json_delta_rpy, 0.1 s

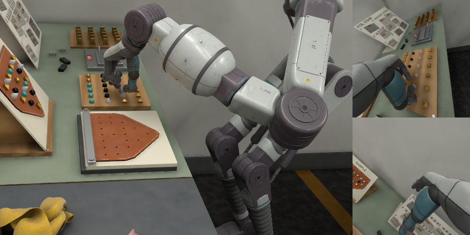R 773 -186 1200, 0 0 -100, 100 0 0, 119, tips 21 -14 152, 30 130 154, 6 130 155. L 598 90 812, -1 4 -100, -39 92 4, 8, tips 24 -38 133, 26 -78 135, 8 -54 93. Camera 1036 1355 1357, -40 -81 -42, -91 41 8

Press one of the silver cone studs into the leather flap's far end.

{"left": {"position": {"x": 0.0, "y": 0.0, "z": -4.0}, "grip": 0.06}}
